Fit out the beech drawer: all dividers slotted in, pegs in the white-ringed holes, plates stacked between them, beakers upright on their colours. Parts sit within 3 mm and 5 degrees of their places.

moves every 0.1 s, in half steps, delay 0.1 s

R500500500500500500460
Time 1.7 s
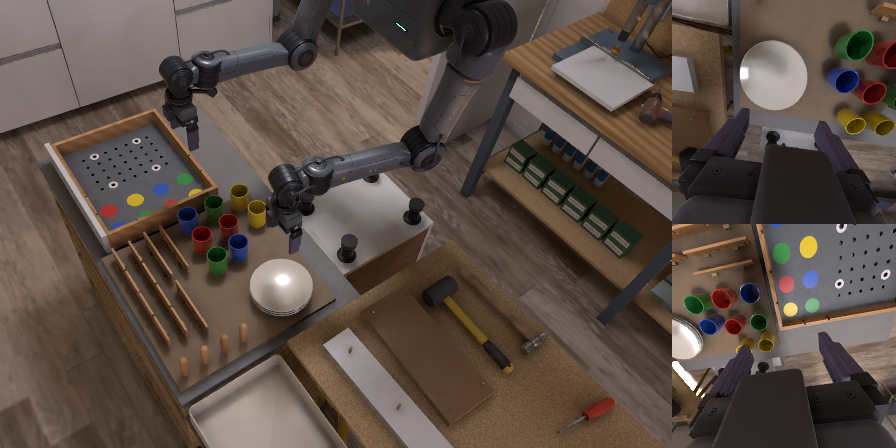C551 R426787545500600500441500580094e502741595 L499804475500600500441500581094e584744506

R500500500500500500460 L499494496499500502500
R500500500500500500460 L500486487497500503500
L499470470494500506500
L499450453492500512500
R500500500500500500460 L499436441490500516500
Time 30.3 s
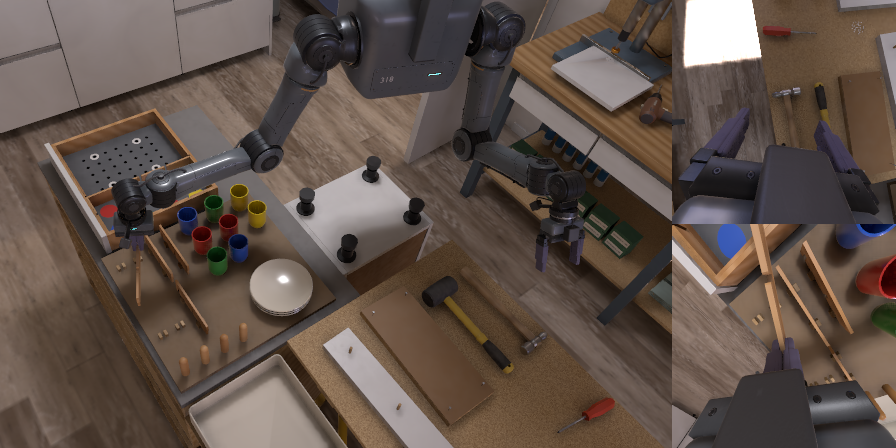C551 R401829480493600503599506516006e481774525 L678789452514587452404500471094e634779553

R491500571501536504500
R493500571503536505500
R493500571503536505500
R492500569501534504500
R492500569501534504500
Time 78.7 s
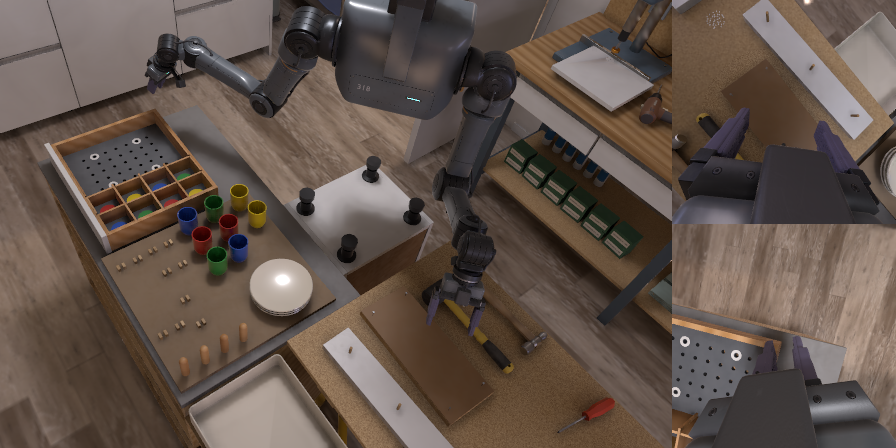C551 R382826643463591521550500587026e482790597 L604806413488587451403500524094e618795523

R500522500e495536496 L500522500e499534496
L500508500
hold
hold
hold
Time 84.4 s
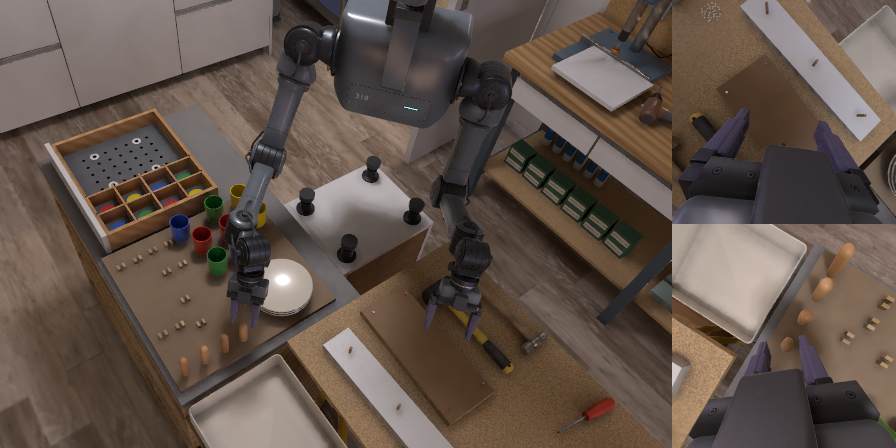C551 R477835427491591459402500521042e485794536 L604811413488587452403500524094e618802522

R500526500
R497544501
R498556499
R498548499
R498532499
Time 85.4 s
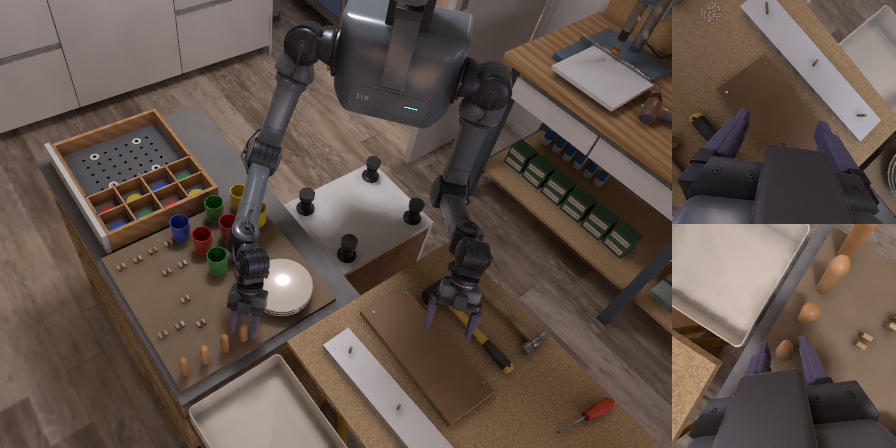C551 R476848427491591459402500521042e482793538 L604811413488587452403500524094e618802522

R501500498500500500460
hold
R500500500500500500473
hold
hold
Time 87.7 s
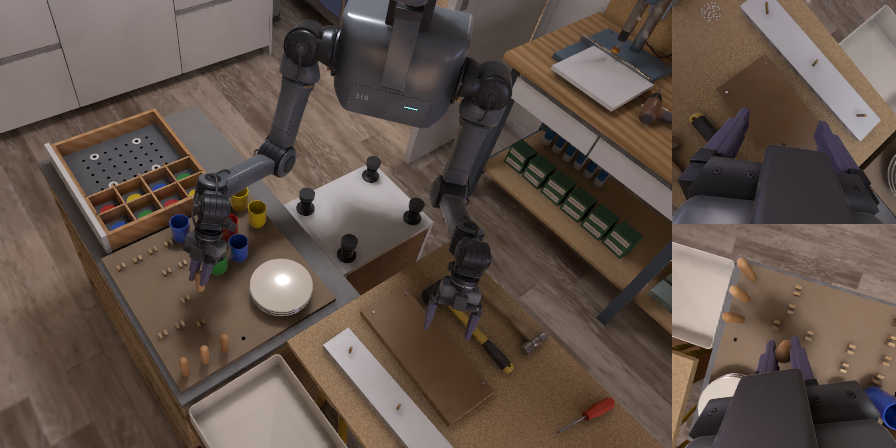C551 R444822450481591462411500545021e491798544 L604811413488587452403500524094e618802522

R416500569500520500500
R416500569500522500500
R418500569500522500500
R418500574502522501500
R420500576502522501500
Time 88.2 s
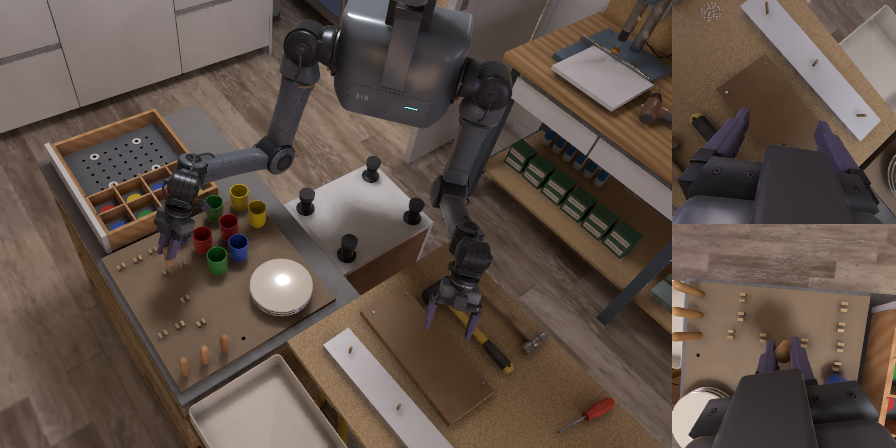C551 R420822470475591466422501562021e489799548 L604811413488587452403500524094e618802522

R422500575499522502500
R423500578499522502500e472496516
R425498580500520500500
R425498580500520500500
R429500580502522501500
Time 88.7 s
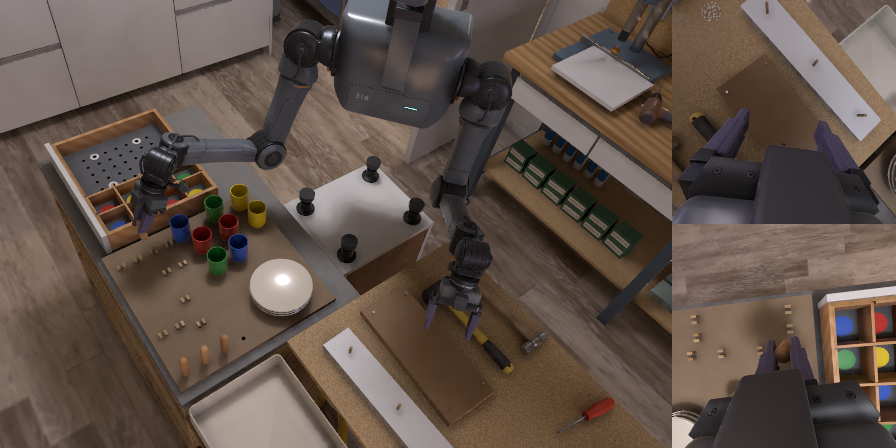C551 R399822491468591472436501577021e483799551 L604811413488587452403500524094e618802522

R432500585502522501500
R431498587500522500500
R433498585500522500500
R435500588500522500500
R436500590502522501500
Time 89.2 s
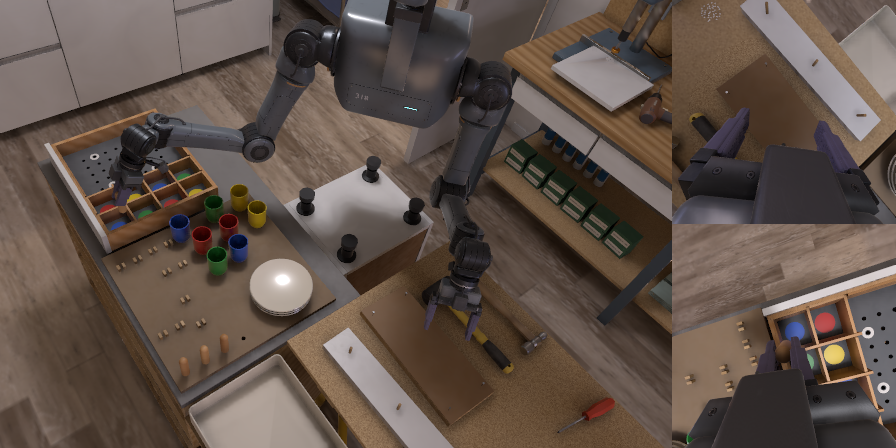C551 R380822515463591480453501588021e475797557 L604811413488587452403500524094e618802522

R438500591502522501500
R440500590500522500500
R442500592500522500500
R444498593499522502500
R445498595501522503500
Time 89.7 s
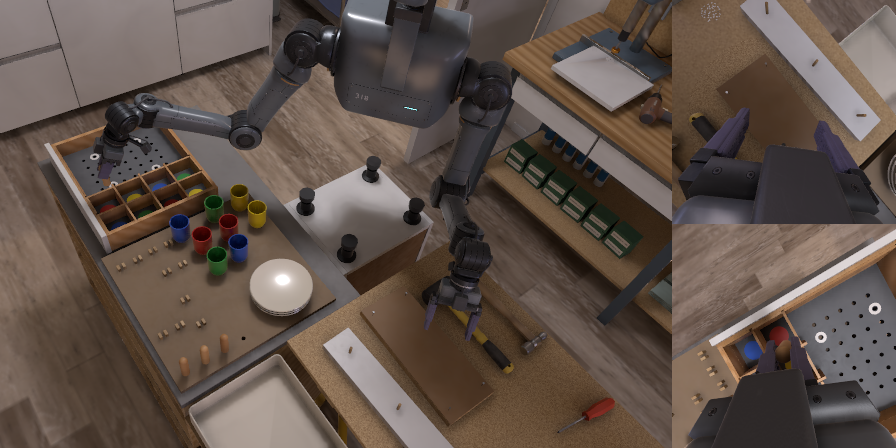C551 R363822540460591488473501596021e466794566 L604811413488587452403500524094e618802522

R447500596502522501500
R449500597500522500500
R451500595500522500500
R451500595500522500500
R451502595502522501500e464466549
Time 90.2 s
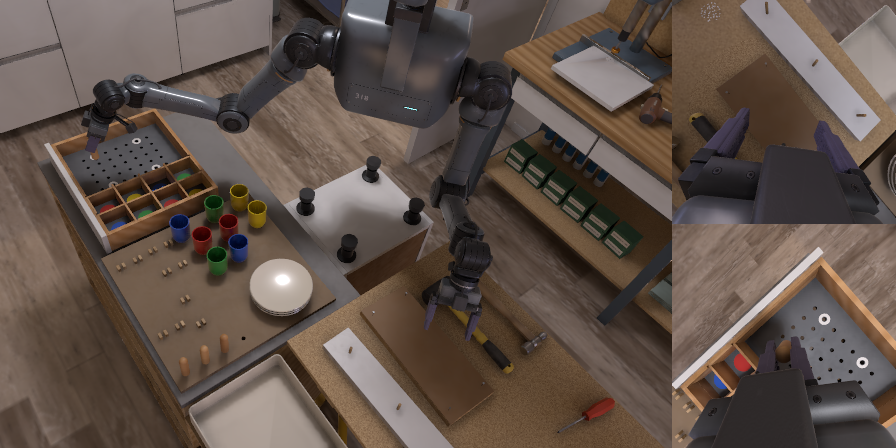C551 R348822566458591497493501600021e457788578 L604811413488587452403500524094e618802522

R456518588502520501500e469466549
R464540576500516500500e476470540
R480564546500510500500
R492574516
R500564500
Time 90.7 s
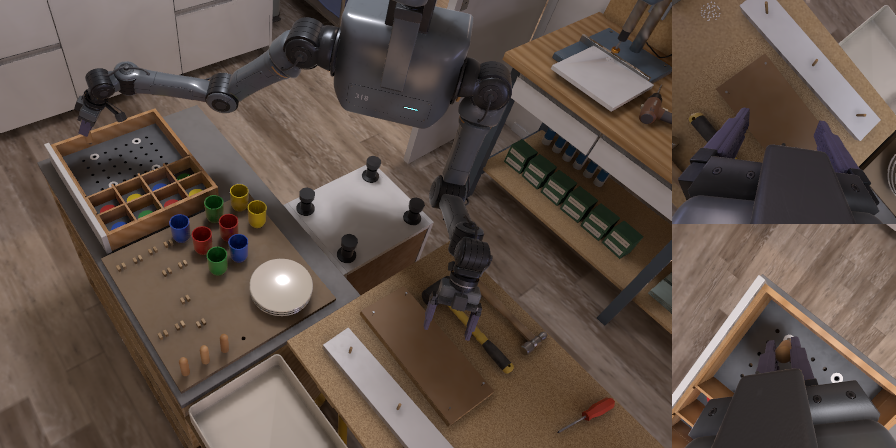C551 R338830588459591504509500600021e449780589 L604811413488587452403500524094e618802522

R501544496
R501526498
R500514500
R500506500
hold
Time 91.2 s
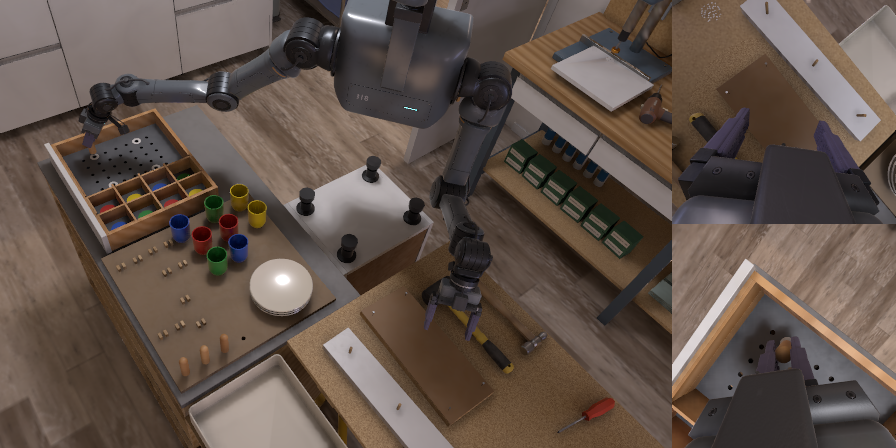C551 R338841588458591504510500600021e449779589 L604811413488587452403500524094e618802522

hold
hold
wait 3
R500508500501500503500
R500514500503502503500
R502516501
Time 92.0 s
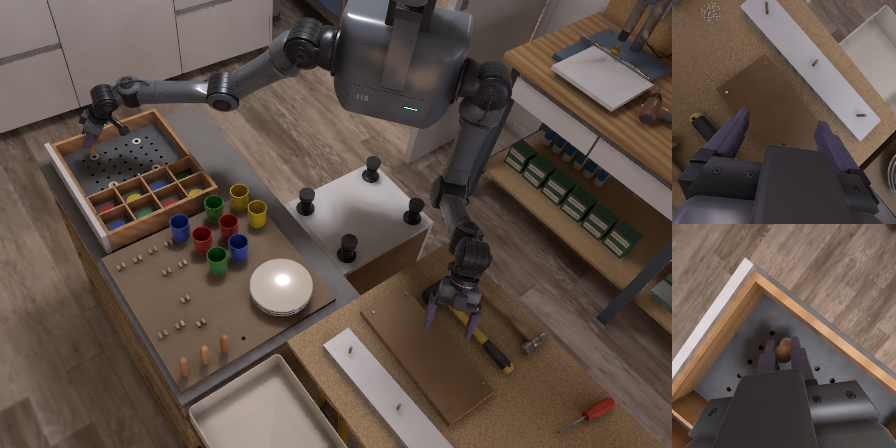C551 R338842588458590505510500600021e449779589 L604811413488587452403500524094e618802522

R500512500
R498506499
R497500497
R498498499
R499500502
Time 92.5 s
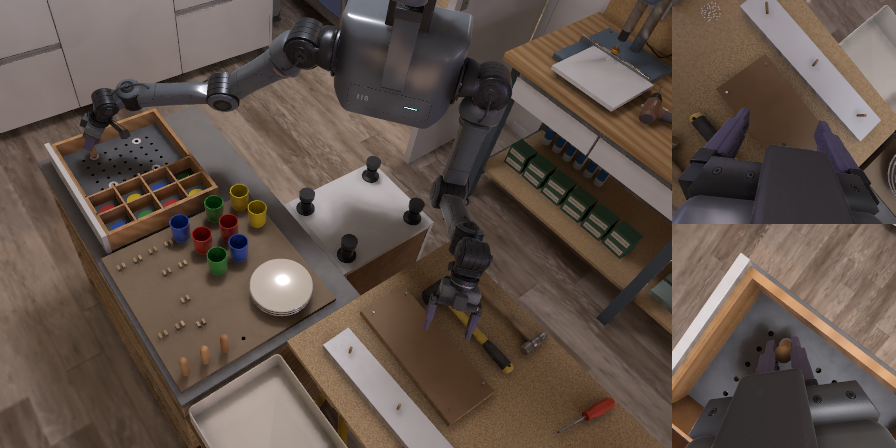C551 R338845588457590506511499599021e449779589 L604811413488587452403500524094e618802522

R501500503
R504500501
R503500499
R501502496
R499504497
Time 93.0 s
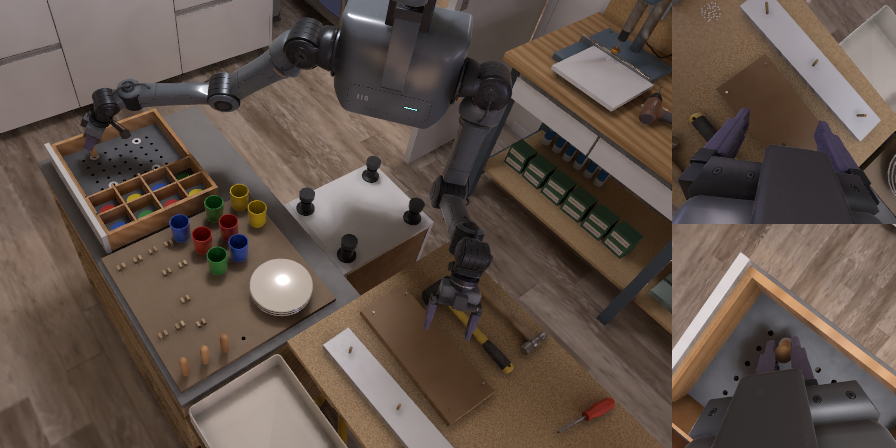C551 R338845588457590505510499599021e450780589 L604811413488587452403500524094e618802522

R498506499
R499510502
R499514502
R500510500
hold
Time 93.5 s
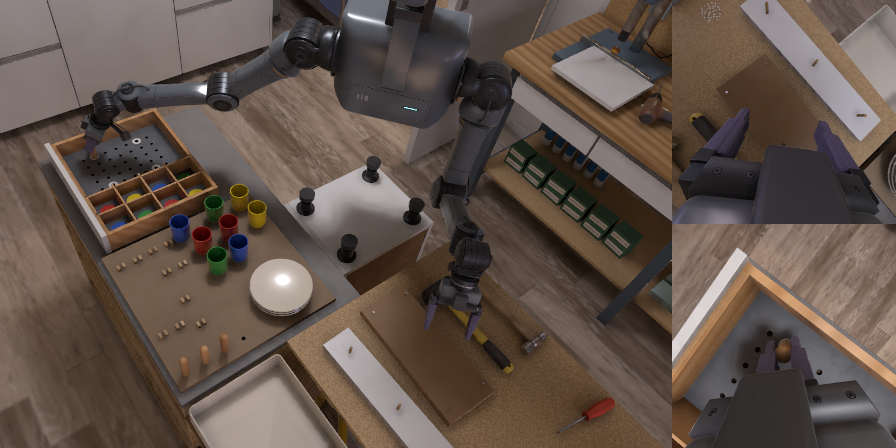C551 R338847588457590505510499599021e449779589 L604811413488587452403500524094e618802522

hold
R502504501500500500519
hold
hold
hold
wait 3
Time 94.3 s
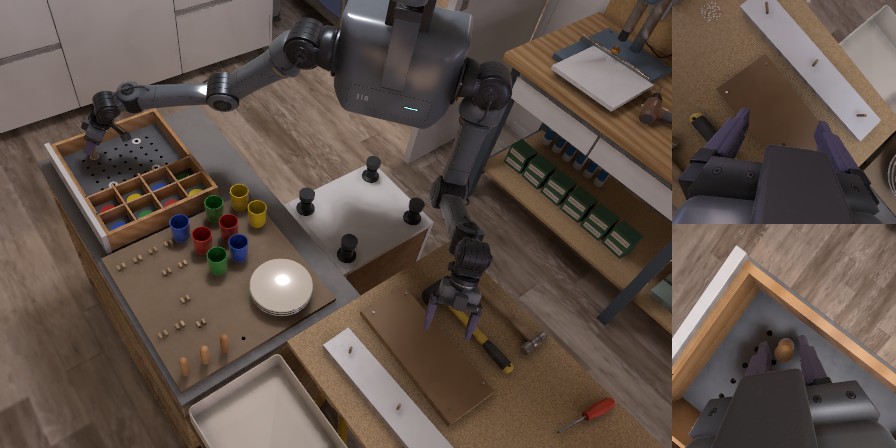C551 R338847588457590505510499599040e449779589 L604811413488587452403500524094e618802522

hold
R500498500
R500486500
R500472500
R501448496500498500500
R508432488500496500503
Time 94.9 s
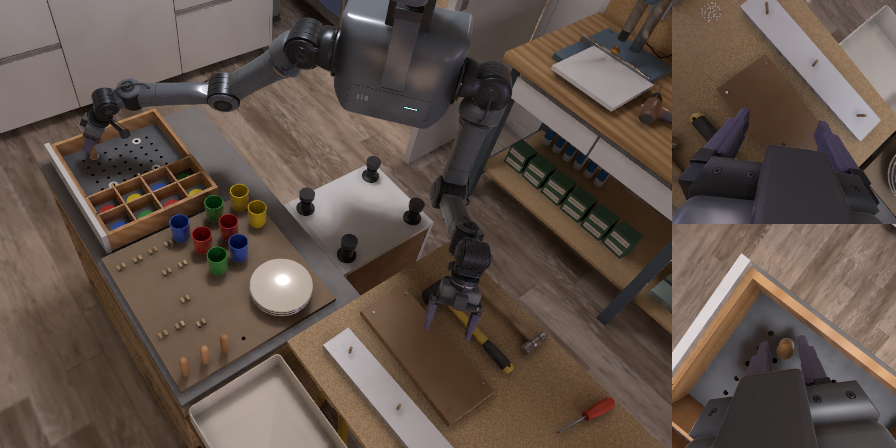C551 R338843588457590505510499599040e449780589 L604811413488587452403500524094e618802522

R526438467500492500500
R543456441501486498500
R557478424501482498500
R562494415498480499500
R565502412498480499500
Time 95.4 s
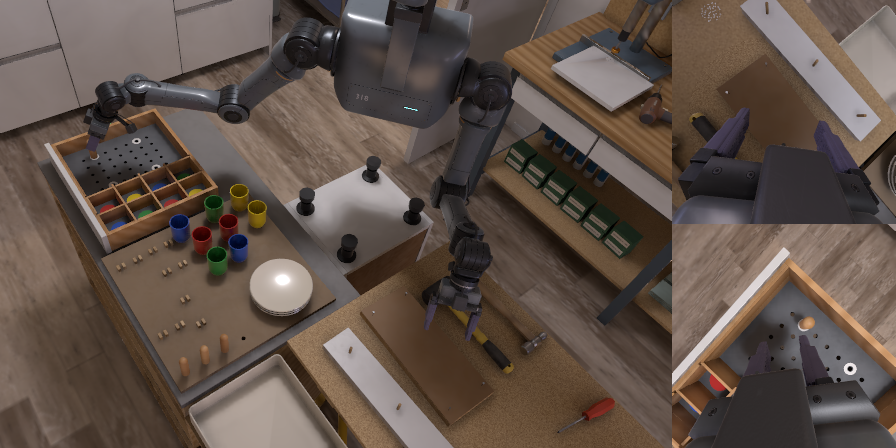C551 R348830574457590501499499600043e457787586 L604811413488587452403500524094e618802522

R564504410500480500500
R563502412500480500500 L500500500
R563502412499478497500
R565502412499478497500
R565502412500480500500
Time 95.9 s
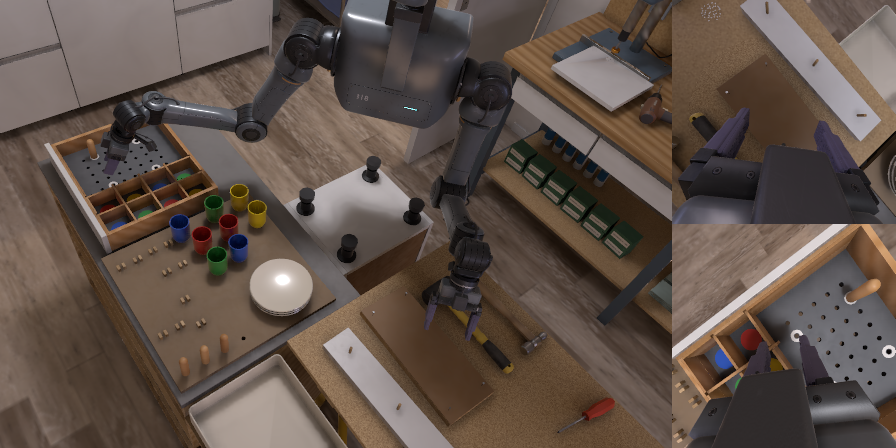C551 R365830550458590492479499598043e470796576 L604811413488587452403500524094e618802522

R565500414500480500500
R564500416500480500500
R563500413498480499500
R563502413499478497500e526506479
R565502414501478498500e523504482
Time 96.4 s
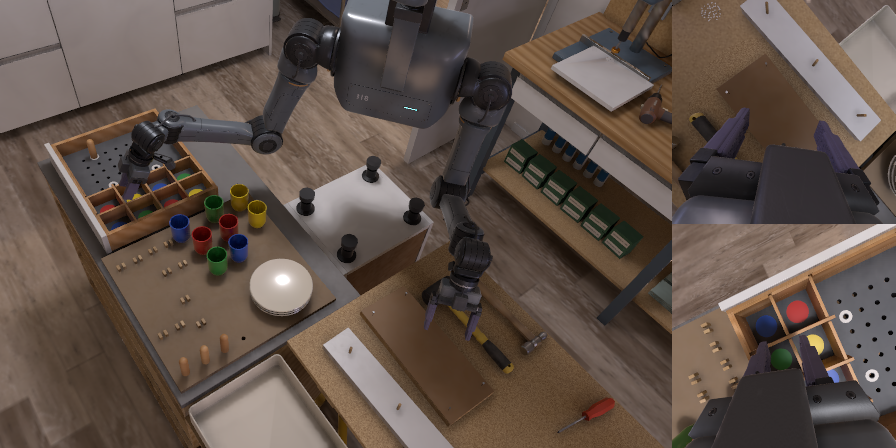C551 R383830526460590484461499592043e482801569 L604811413488587452403500524094e618802522

R564500416500480500500e522506484
R565502414498480499500e522506484
R565500414498480499500
R565500414500480500500
R564500416500480500500
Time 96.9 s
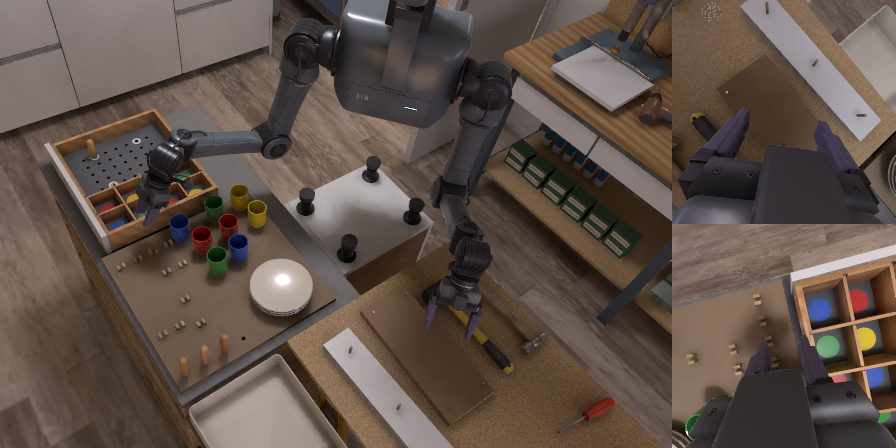C551 R401830502464590476444499583043e487802565 L604811413488587451403500524094e618802522

R564500416501478498500
R565500414499478497500
R565500412498480499500
R565500414500480500500
R564500416500480500500
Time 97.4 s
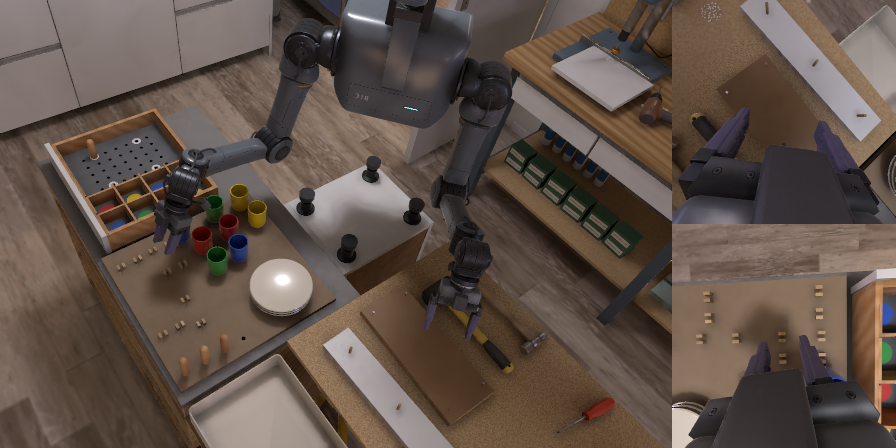C551 R419831478470591470429499570043e488802561 L604811413488587452403500524094e618802522

R565500414498480499500
R567500415498478499500
R567500415500478500500
R565500414500480500500
R565500414498480499500
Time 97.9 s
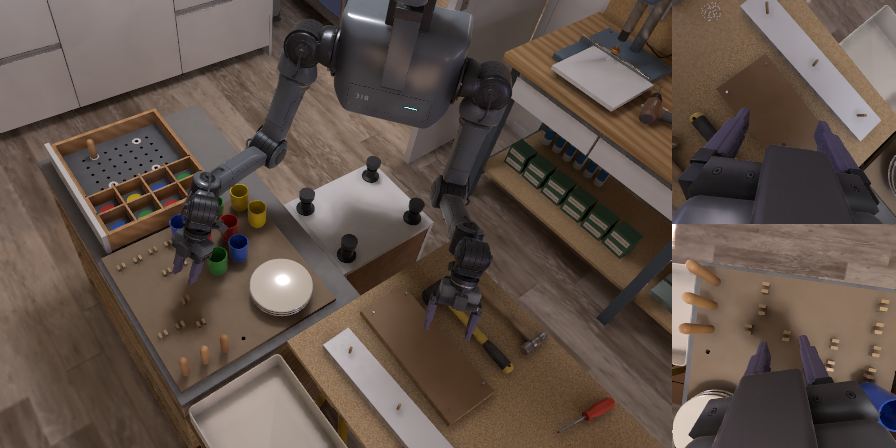C551 R437831455476591465416499554043e485800553 L604811413488587452403500524094e618802522

R567500415499480497500
R566500417501480498500
R567498415498478499500
R566498417498480499500e491472444
R558502427500482500500
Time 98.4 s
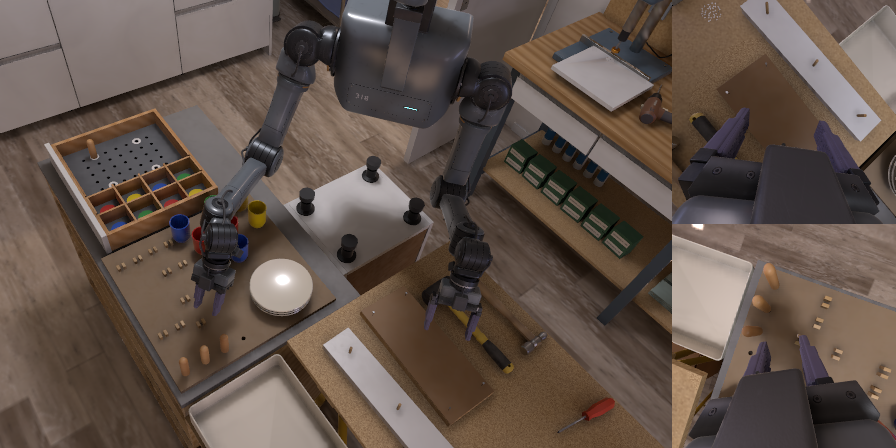C551 R455831431484591460407500537043e482794539 L604811413488587451403500524094e618802522

R548506438500484500500
R535512457498488499500
R522516473498494499500
R510516489500496500500
R504510495
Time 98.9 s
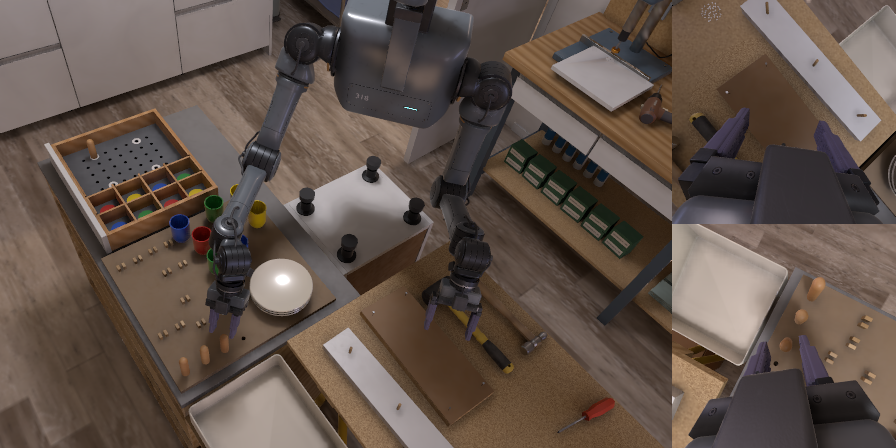C551 R465834418489590459404500527043e481788528 L604811413488587452403500524094e618802522

hold
R500502500
hold
hold
hold
R500512500
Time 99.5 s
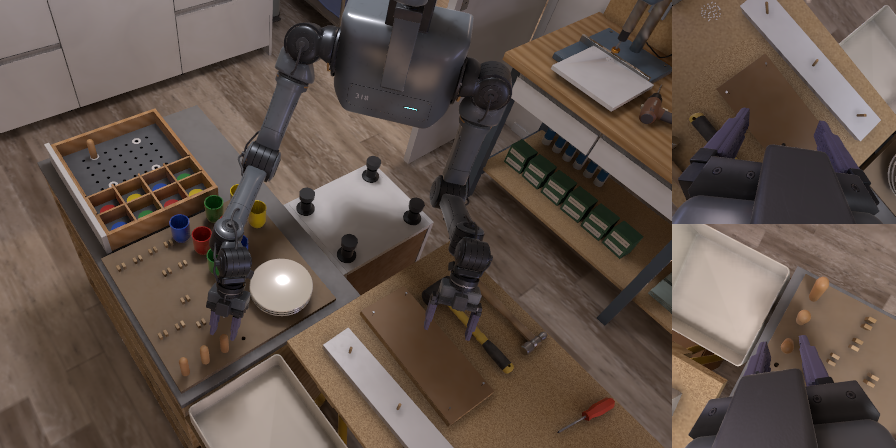C551 R465835418489590459404500526043e481788528 L604811413488587452403500524094e618802522

R499526502
R499544502
R499556502
R497548501
R497532501
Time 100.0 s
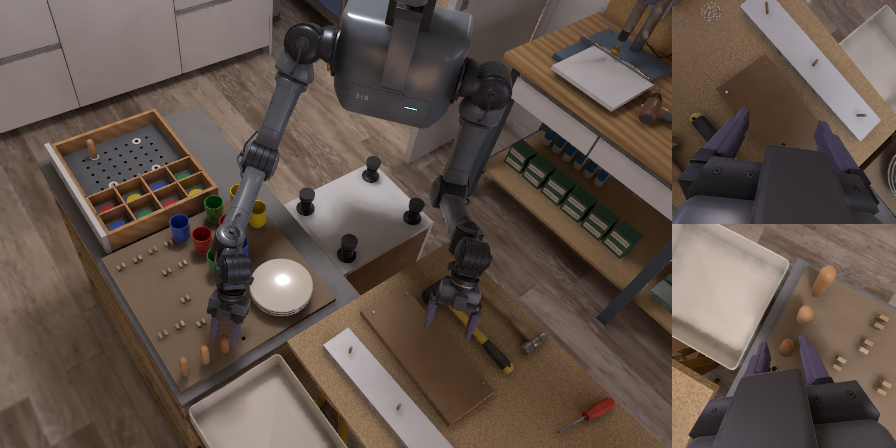C551 R465844418489591459404500526043e480788529 L604811413488587452403500524094e618802522

R500516500
hold
hold
R500500500500500500460
R500500500500500500460
R500500500500500500460
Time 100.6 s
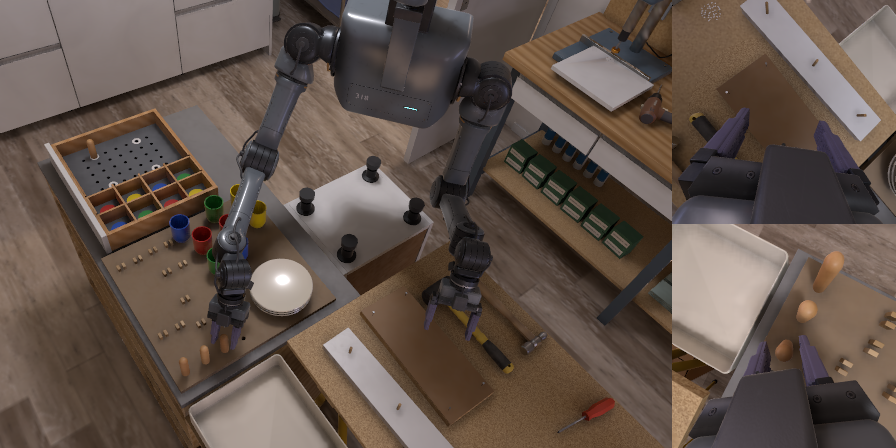C551 R465848418489590459404500526043e480788529 L604811413488587452403500524094e618802522

hold
R500500500500500500471
hold
hold
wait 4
R500486500
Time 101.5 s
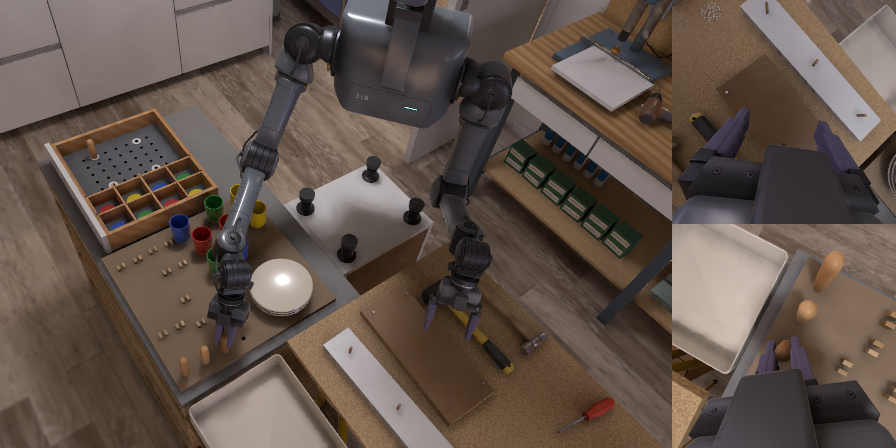C551 R465848418489590459404500526021e480788529 L604811413488587452403500524094e618802522

R500468500
R500446500
R498428499
R494418504500502500500
R489420515501504498500
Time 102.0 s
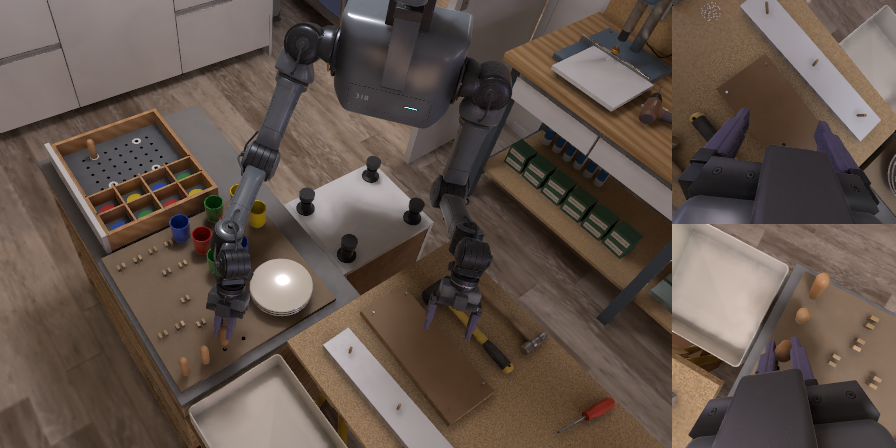C551 R464835418489590459404500527021e481788529 L604811413488587452403500524094e618802522

R473436537503510499500
R452456560502516501500
R441478575500518500500
R434494583500520500500
R433500585502522501500
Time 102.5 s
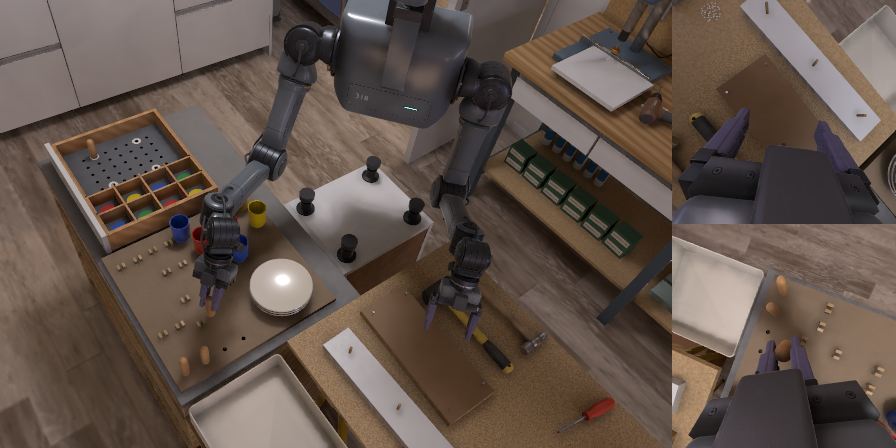C551 R453822433484591460408501538021e486793534 L604811413488587452403500524094e618802522

R436500584502522501500
R437502582500522500500
R434502583500522500500
R433500585500522500500
R433500585499522502500
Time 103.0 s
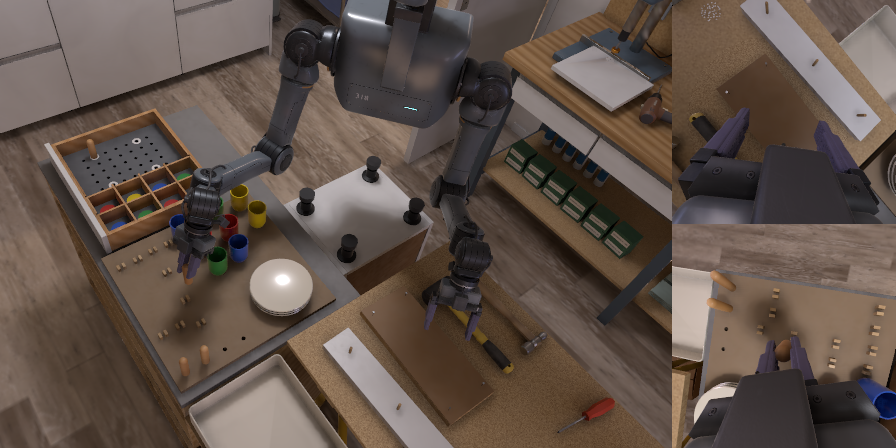C551 R435822456477591465418501557021e489799546 L604811413488587452403500524094e618802522

R435500586501522503500
R435500586502522501500
R434500583500520500500
R434500583500520500500
R435500586500522500500
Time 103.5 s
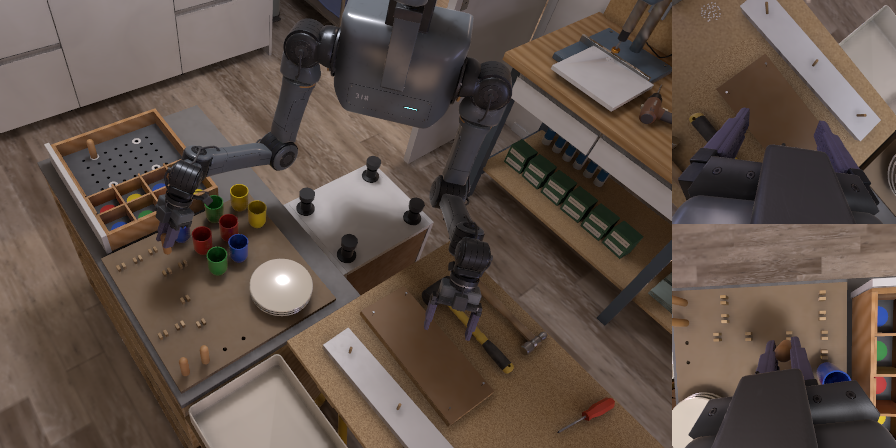C551 R418822480470590470431501572021e492801554 L604811413488587452403500524094e618802522

R436500584502522501500
R436500584502522501500
R435498586500522500500
R435500586500522500500e479498506
R436500584500522500500
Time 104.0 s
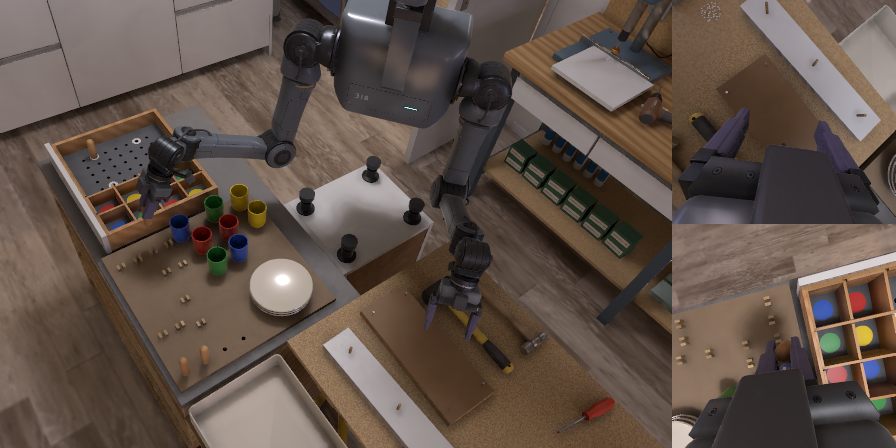C551 R400822504465591477447501585021e491802557 L604811413488587452403500524094e618802522

R433498585502522501500
R435498586502520501500
R435500586499520502500
R435500586499522502500
R437500587502522501500
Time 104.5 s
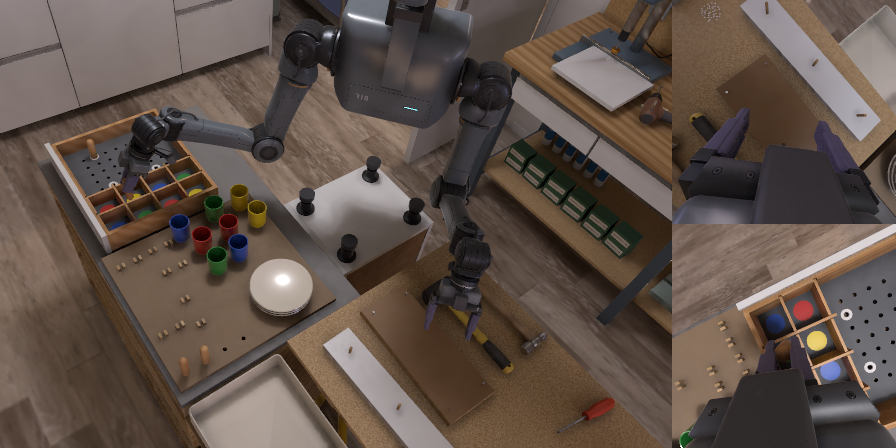C551 R382822528460590484465501594021e483801560 L604811413488587452403500524094e618802522

R435498586500522500500
R435498586500522500500
R438504585500522500500
R445524576502518501500
R454546563502516501500
